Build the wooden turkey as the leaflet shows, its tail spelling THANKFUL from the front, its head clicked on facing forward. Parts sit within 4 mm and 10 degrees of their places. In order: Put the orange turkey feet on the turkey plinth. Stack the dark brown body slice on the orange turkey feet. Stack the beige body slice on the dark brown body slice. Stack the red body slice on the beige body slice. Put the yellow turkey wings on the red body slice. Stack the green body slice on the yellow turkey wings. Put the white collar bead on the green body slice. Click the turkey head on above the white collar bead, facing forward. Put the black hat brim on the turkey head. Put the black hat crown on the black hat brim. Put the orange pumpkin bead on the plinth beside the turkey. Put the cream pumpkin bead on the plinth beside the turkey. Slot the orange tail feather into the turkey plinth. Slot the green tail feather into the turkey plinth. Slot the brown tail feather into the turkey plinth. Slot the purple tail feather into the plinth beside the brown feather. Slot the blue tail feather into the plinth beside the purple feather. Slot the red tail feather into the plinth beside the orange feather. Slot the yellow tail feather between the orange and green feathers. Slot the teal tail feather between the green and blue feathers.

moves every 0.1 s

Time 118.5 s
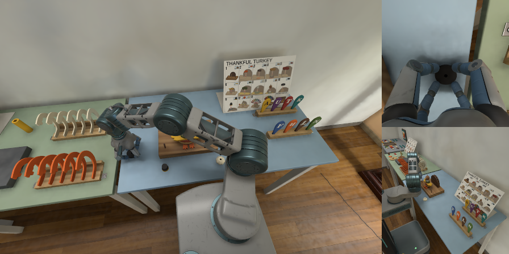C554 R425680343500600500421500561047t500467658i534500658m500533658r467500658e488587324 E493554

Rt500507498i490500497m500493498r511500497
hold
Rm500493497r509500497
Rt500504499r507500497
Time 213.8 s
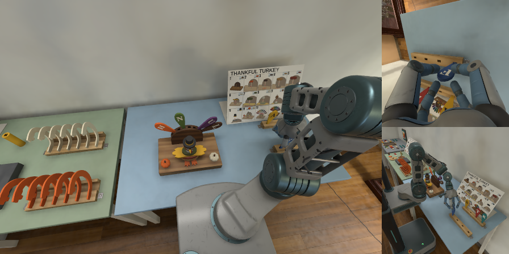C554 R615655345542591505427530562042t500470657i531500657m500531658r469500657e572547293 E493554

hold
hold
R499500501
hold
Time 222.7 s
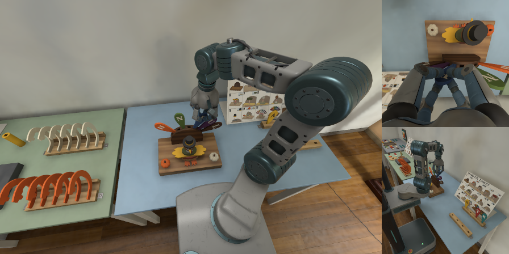C554 R513628357497600500421498561015t500482656i517500657m500516657r484500657e559547303 E493554

Rt500495500i505500500m500505500r495500500
Rt500487501i513500500m500515500r486500500
Rt500487501i513500500m500515500r486500501
Rt500493501i508500500m500510500r491500501
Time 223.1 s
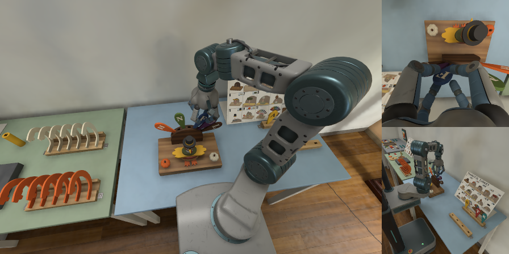C554 R513628357497600500421498561041t500470657i529500657m500529657r471500657e559547303 E493554

Rt500499500m500503500
Rm500499500
Rt500501500i499500500
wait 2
R503496500
R506491501
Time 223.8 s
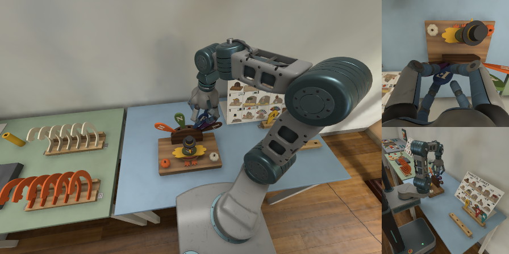C554 R514628357497600500421498561040t500470657i529500657m500529657r470500658e560547302 E493554

R511483502500501500500
R516479502500501499500
R525482504e512500493
R534489506t500499500i501500500m500501500
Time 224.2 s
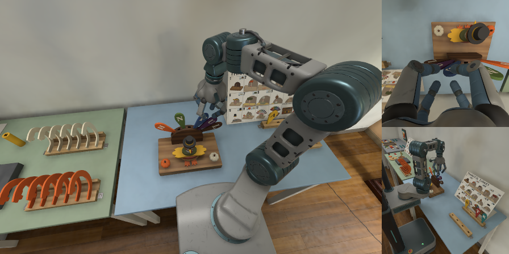C554 R521620358498600500422498562040t500470657i529500657m500529657r470500658e563547299 E493554

R543498509
R548506512
R551510513500500499500
R552511513
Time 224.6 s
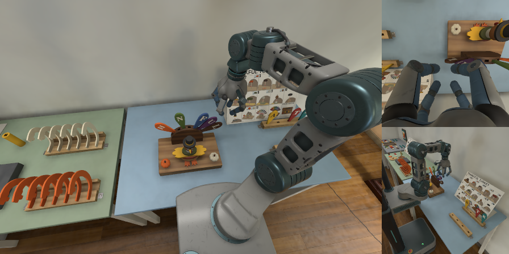C554 R540622363498600500421498562042t500469657i530500657m500530657r470500658e568547296 E493554

R551512514
R551512514
R552512514
R551512515
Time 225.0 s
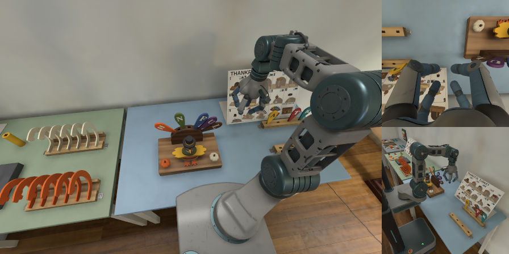C554 R563627368498600500421498562042t500469657i530500657m500530657r470500658e571548298 E493554

R551512514
R551512514
R551512514
R551512515500500498500
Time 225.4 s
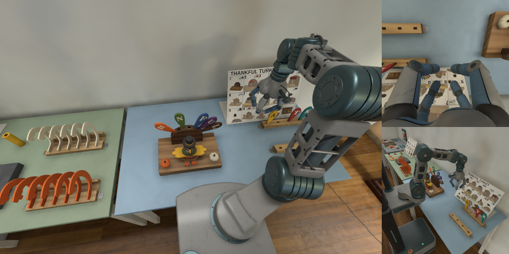C554 R585632374498600500421498562042t500469657i530500657m500530657r470500658e576550305 E493554

R550512515e518511519
R551512515
R551513514501500499500
R550513515
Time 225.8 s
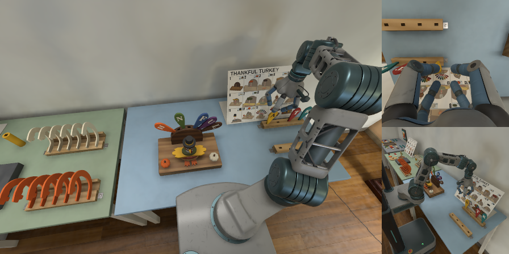C554 R607637380499600499421499561042t500469657i530500657m500530657r470500658e585555314 E493554

R550512515
R551512515
R551514515
R549515514
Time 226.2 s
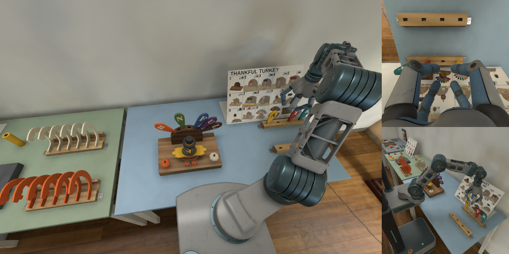C554 R629643385499600499421499561042t500469657i530500657m500530657r470500658e596564324 E493554

R542518511
R533522509501500498500
R521526507
R509527505
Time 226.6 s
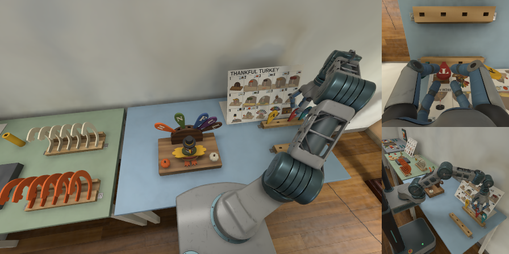C554 R644652388499600500421500561042t500469657i530500657m500530657r470500658e604574330 E493554

R502522502
R499514501
R499507501
R499502501
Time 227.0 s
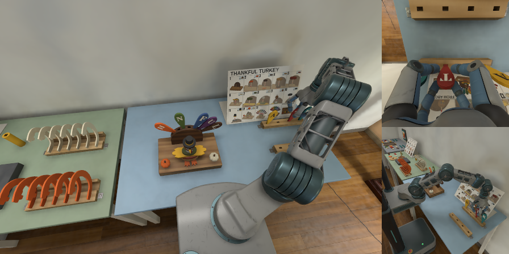C554 R645659389500600500421500561042t500469657i530500657m500530657r470500658e604576332 E493554

hold
hold
hold
R499502501
R499504501
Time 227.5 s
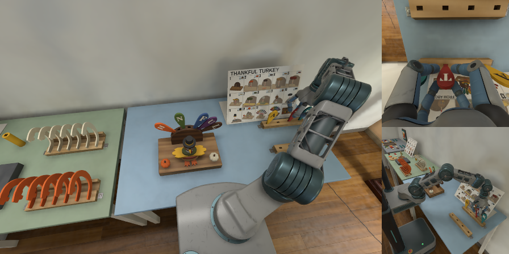C554 R645659389500600500421500561042t500469657i530500657m500530657r470500658e604576332 E493554

R499504501
R499504501
hold
R499501501
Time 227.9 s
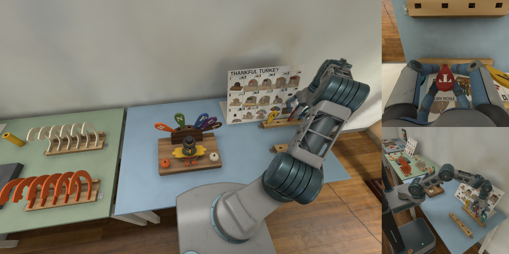C554 R644661389500600500421500561042t500469657i530500657m500530657r470500658e604577332 E493554

Rt500505500i496500500m500495500r505500500
R500500500
Rr505500500e502503498
Rt500505500i496500500m500495500r505500500
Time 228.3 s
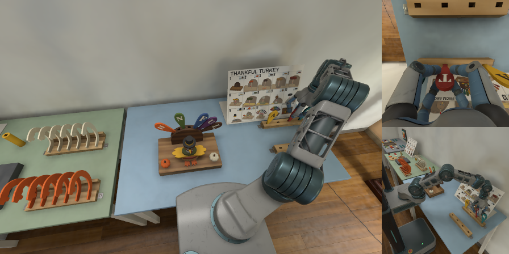C554 R644661389500600500421500561033t500474657i527500657m500526657r474500658e605577332 E493554

Ri496500500m500495500r505500500
Rt500505500i496500500m500495500r505500500
Rt500505500i496500500m500495500r505500500
Rt500505500i496500500m500495500r505500500
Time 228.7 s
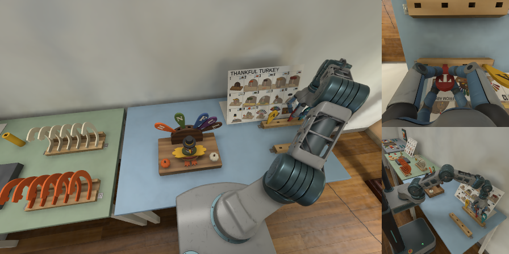C554 R644661389500600500421500561022t500480657i522500657m500521657r480500658e605577332 E493554

Rt500505500i496500500m500495500r505500500
Rt500505500i496500500m500495500r505500500
Rt500499500i496500501m500495500r500500499
Ri496500500m500500499r500500499
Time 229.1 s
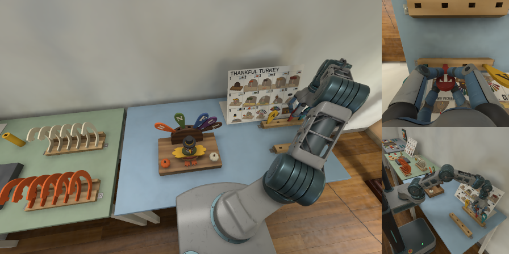C554 R644661389500600500421500561015t500482658i518500658m500516658r482500658e605577332 E493554

Rt500505498i496500498m500495497r507500497
Rt500510496i491500495m500490495r513500495
Rt500513494i487500492m500484492r517500492
Rt500511495i487500493
